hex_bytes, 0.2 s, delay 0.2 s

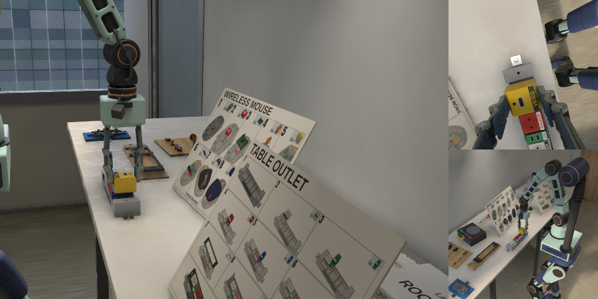R -223 412 1214, 0 100 0, -95 0 -32, 50. Base. Camera 502, 1 27 96, 100 -3 0

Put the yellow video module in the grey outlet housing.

7FF80184F800800800B59800800800
